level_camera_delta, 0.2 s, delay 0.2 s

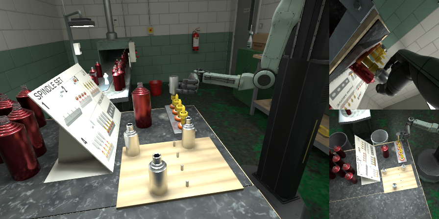R 40 271 856, -87 -15 -46, 45 9 -89, 33, tips 20 20 148, 20 92 150, 8 52 81, -13 50 72. Base. Camera 391, -2 41 91, 100 4 0

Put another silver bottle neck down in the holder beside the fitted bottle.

R521473509498499501502t500498500i499502500m500500507r500499506 B500500500
